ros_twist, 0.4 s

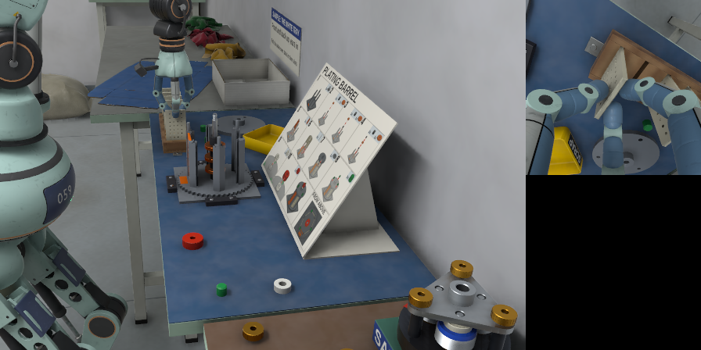R 252 233 105, 1 0 -100, -31 95 0, 12, tips 0 -14 147, 13 7 147, -12 7 147. Base. Camera 585 -1061 556, -8 90 -43, 99 10 3

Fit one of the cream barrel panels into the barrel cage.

twist: {linear: {x: 0.000, y: 0.000, z: 0.000}, angular: {x: 0.00, y: 0.00, z: 0.00}}
gripper: {position: 0.000}
thumb: {thumb_x: 0.000, thumb_y: -0.002, thumb_z: -0.001}
index: {index_x: -0.014, index_y: -0.007, index_z: -0.001}
middle: {middle_x: 0.001, middle_y: 0.002, middle_z: -0.001}
cmd_vel: {linear: {x: 0.000, y: 0.000}, angular: {z: 0.000}}
